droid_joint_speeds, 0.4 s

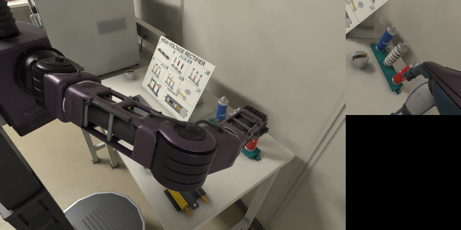R joints 72 89 -93 92 98 -33 -15, 440 -452 167, 0 1 -100, 98 21 0, 81, tips 13 -9 104, 20 86 105, 5 88 106, -8 34 55, -18 33 50. Torso joints 710. Base. Camera -66 -604 701, 56 50 -66, 66 -75 -1

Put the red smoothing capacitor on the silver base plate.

[0.18, -0.65, 0.20, -0.71, -0.34, -0.35, 0.49, 0.00, 0.000, 0.000, 0.000, 0.000, 0.000, 0.000, 0.000, 0.000, 0.000, 0.000, 0.000, 0.000, 0.000, 0.000, 0.003, 0.000, 0.000, 0.000, 0.000]
